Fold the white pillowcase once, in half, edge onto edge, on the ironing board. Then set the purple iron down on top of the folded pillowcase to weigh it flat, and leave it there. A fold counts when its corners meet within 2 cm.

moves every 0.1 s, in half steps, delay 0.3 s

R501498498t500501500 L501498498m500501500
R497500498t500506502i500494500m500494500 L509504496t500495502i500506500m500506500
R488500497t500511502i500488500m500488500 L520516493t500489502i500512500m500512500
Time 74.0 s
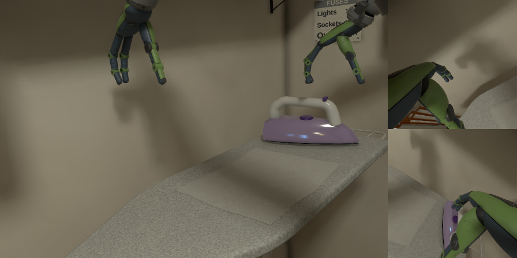C515 R592531475500600500429500570118t515472641i523610644m506610644e694459413 L471514426500600500571500430118t515527641i523390644m506390644e538466326

R472504496t500511504i500488500m500488500 L539534488t500489502i500512500m500512500
R456506495t500512501i500488500m500488500 L560554484498498499500t500492503i500512500m500512500
R441510494498498499500t500509499i500488500m500488500 L578572478t500490500i500512500m500512500
R432512493t500505498i500488500m500488500 L590584476498498496500t500492499i500512500m500512500
R428516493498498499500t500505500i500488500m500488500 L596592475498498496500i500512500m500512500
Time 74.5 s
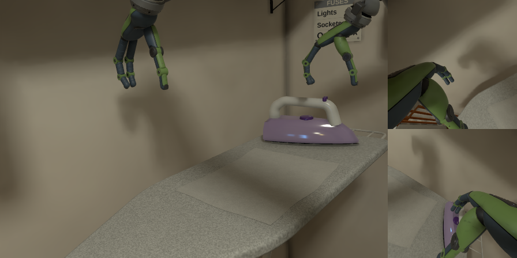C515 R588531475500600500429500570095t515486645i523596644m506596644e691458415 L476519425500600500571500430097t515516644i523404644m506404644e540464323

R428522493498498499500t500506501i500488500m500488500 L597598473t500495500i500512500m500512500
R428540493i500488500m500488500 L593602475t500492499i500512500m500512500
R432560493498498499500t500507499i500489500m500488500 L587608477498498499500t500491500i500511500m500511500
R437586493t500507501i500495500m500495500 L575610479t500493501i500505500m500505500
R446606494t500510502i500496500m500496500 L564610482t500491501i500504500m500504500
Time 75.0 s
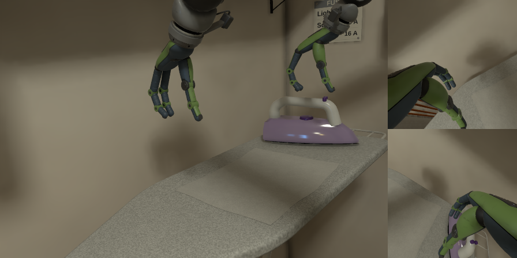C515 R574535474501600498428502569066t515495644i523576644m506576644e680459424 L494537421502600498572498431067t515506645i523424644m506424644e546461316

R455620495t500512502 L550604485t500490501
R464622495500500500500t500511501 L540598486t500489501
R471606495t500502500i500497499m500498499 L531582490t500498500i500502499m500501499
R480584495500498500500t500508501i499493498m500496499 L523562492t500491501i499507498m500504499
R486554496t499500500i500501500m500501500 L515538495t500497500i500499500m500499500
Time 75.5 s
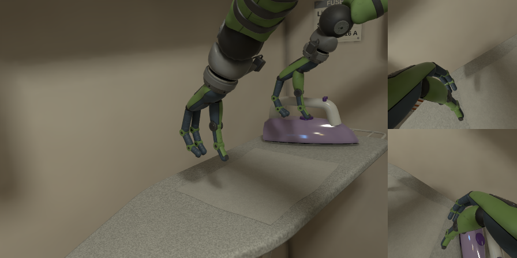C515 R563556474502600498428503569044t515510647i523568644m506569644e666461433 L506559418502600498573497432045t515492646i523432644m506432644e548460318

Rt500507501i500499500m500499500 L509520496t500494501i500501500m500501500
R497510498500500500500t500499499i501504501m500502500 Lt500501500i501496501m500498501
R501502498m500501500
Rt500498499
hold
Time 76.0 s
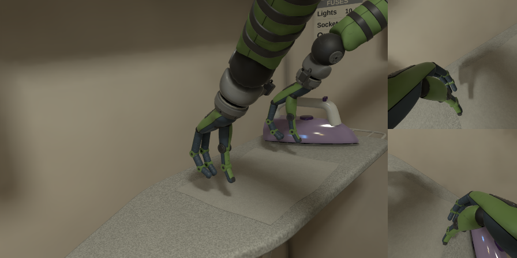C515 R560567473502600497427504568036t515515647i523566643m506567643e659463437 L509567417502600498573497432037t515485647i523434643m506433643e548460321

hold
hold
hold
R501496498 L501496498
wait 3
R503500499 L501500498
R501512498 L504512498
R501526498498500499500 L504526498
R501542498 L505542499
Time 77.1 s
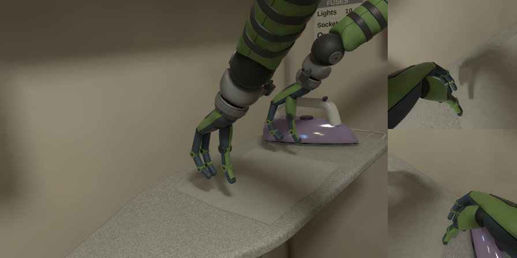C515 R560567473503600497427504568039t515514646i523568644m506568643e660463437 L509567417502600498573497432040t515487647i523432644m506432644e548460321

R501548498498500496500 L504548498498500499500
R501546498 L505546499
R501538498 L504538498
R501530498 L504530498
R501524498 L503524499
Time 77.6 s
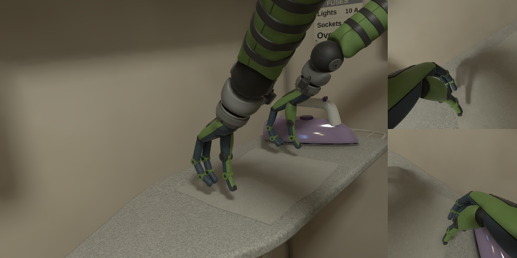C515 R560574473504600496427505568039t515514646i523568644m506568643e656465439 L509574416502600497573496432040t515487647i523432644m506432644e547461325

R501516498 L501516498
hold
hold
hold
hold
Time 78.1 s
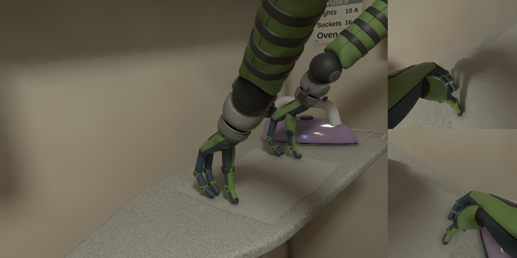C515 R560579473504600496427506568039t515514646i523568644m506568643e653466440 L510579416503600497573496432040t515487647i523432644m506432644e547462328

R501500498 L501500498
R501502498t500503500i500498500m500498500 L501502498t500498500i500502500m500503500
Rt500505500i500492500m500492500 Lt500493500i500508500m500505500
R501502498498500499500t500505500i500494500m500490500 Lt500489500i500510500m500505500
Rt500505500i500495500m500496500 L500500500499500497500t500495500i500505500m500505500
R500502500t500505500i499495500m500497500 Lt500495500i500503500m500505500
R500502500498500499500t500505500 Lt500496500i499503499m500502499
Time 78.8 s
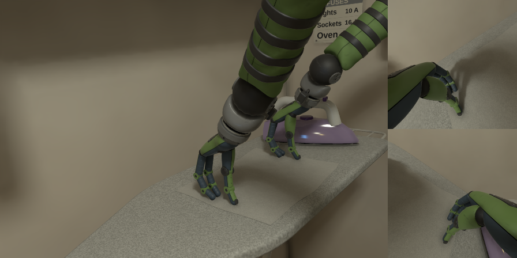C515 R560580473504600496427506568030t515517647i524563644m506561643e653466440 L510580416503600497573496432031t515483647i524439644m506436644e547462328

Rt500505501i499497499 Lt500485500i498509497m500504498
Rt501515500i499491496m500495498 Lt501475500i498514495m500507497
R503502499499500497500t501523499i498487495m500493497 Lt501476499
Rt501519499i499491497m500495498 L500502500500500500500t500506500i501492503m500499502
Rt500493500i501507503m500504502 L500502500t500514499
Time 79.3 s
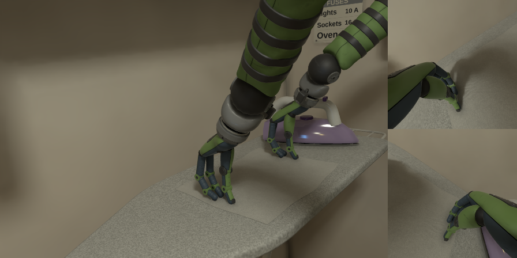C515 R560580473505600495427507568019t515523647i522557642m506557643e653466441 L510580416504600496573494432010t515471647i522450641m506443642e546462328

Rt500486500 Lt500516499
Rt500485500 Lt500513499
Rt499488499
R501498498 L501498498
hold
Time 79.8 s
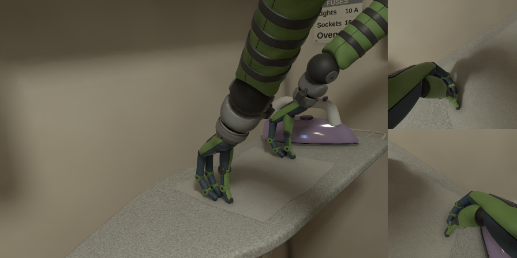C515 R560580473506600495427508568015t515527647i523557643m506557643e652466441 L509580417504600496573494432018t515475646i523442644m506442644e546462329

hold
Lt500504499
Rt500497499 Lt500503499
R501492498t500490499i500507500m500507500 L503494499t500510499i500494500m500493500
R501480498502500501500t500483498i500512500m500513500 L503482499502500501500t500517498i500488500m500488500
R503468499502500504500t500481498i500514500m500514500 L503470499t500521497i500486500m500486500
R504462498504500505500t500492499 L502460497504500505500t500509499
R504464498506500506500t500499500 L502462497504500505500t499501500
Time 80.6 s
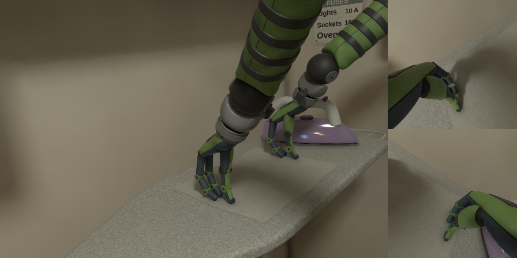C515 R560579473506600495427508568030t515517647i523562643m506562643e653466441 L509580417504600496573494432030t515483647i523438644m506438644e546462328

R502476497504500505500t500503500
Lt500498500
R501494498
Lt500499500
hold
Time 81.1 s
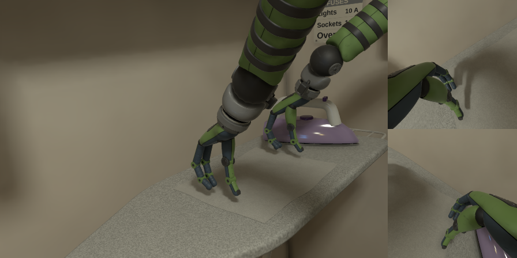C515 R560573473503600497427504568051t515508646i523574643m506574644e656464438 L510574416502600498573497432052t515493646i523427644m506426644e548461324

hold
R501510498500502500500 L492508502
R502520497 L485518505500502500500
R502528497 L483528506
R502528497500502500500 L488530505
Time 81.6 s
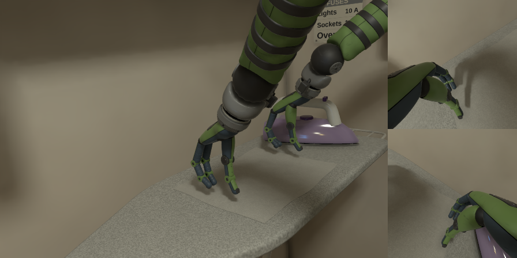C515 R560573473503600497427504568050t515509646i523574643m506574644e656464438 L510573417502600498573497432051t515492646i523427644m506426644e548461324

R502528497 L495528501
R502526497 L497524501
R503518499 L501518498
hold
hold
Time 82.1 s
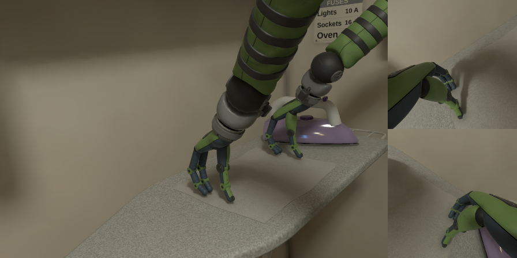C515 R560579473503600497428504569050t515509646i523574643m506574644e653465439 L507579418502600498572497431051t515492646i523427644m506426644e546462329

Ri500500501
hold
Rt499499500m500500501
hold
Rt499499500 L501504498i501500501
Rt500502500i500497500m500497500 Lt500497500i501502500m500503500
Rt500509500i500492500m500492500 Lt500491501i500508500m500508500
R501504498499500497500t500512501i500488500m500488500 L503504499498502499500t500488501i500512500m500512500
R502504497498500496500t500512500i500488500m500488500 Lt500488500i500512500m500512500
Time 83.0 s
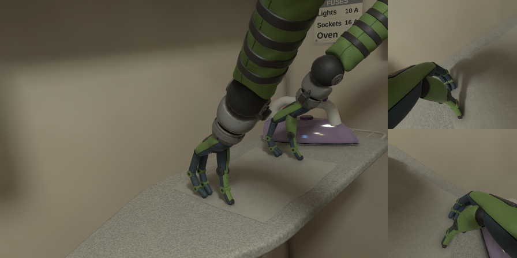C515 R560580473502600498428503569050t515508646i523572644m506572644e653465439 L507580418502600499572498431050t515492646i523427644m506427644e546463330

R501504498t500506501i500496499m500498499 L501504498497502498500t501494501i500503499m500501499
R501504498496500495500t501517501i499491497m500496498 Lt501483501i499509497m500504498
Rt501528499i498485494m500493497 L500504500497500498500t502473500i498515495m500507497
Rt502530499i498485495m500491498 L498504499t502470499i498515495m500509497
R501504503498500499500t502524498i499490497m500493498 Lt502473498i498510497m500507498
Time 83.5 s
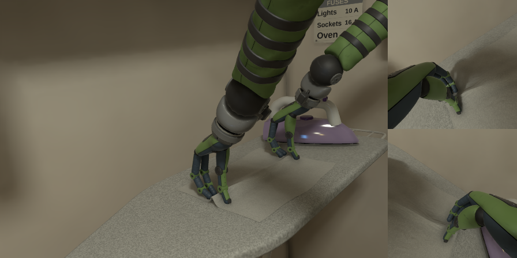C515 R560580473504600496428505569026t515519647i523560643m506561643e652466440 L507580418503600497572496430029t514483647i523439643m506438643e545463330

Rt501514499i500495500m500495500 Lt502482498i499506499m500506500
Rt501507499i500497501m500497501 L498504499500500500500t501491499i500504500m500503501
Rt501504499i500499501m500498501 Lt501495500i500503501m500502502
Rt500502499i500500501 Lt501497500
R503504499t500502500m500498500 Lt501498500i500501501m500501501
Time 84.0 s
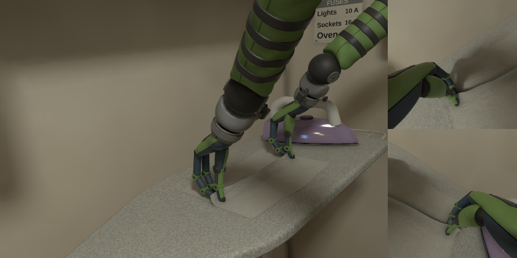C515 R560580473505600495428507569003t515533647i522550641m506552642e652466440 L507580418504600496572495431003t515467646i522449641m506449641e545463330

Rt500501500i500500501 Lt500499500
Rt500501500 Lt500499500i501500501
Lt501500500
Rt499500500i501500500m500499500 Lt500501500m500500501
hold
Lm500501500
Rt500502500i500498500m500498500 Lt500497500i500502500m500502500
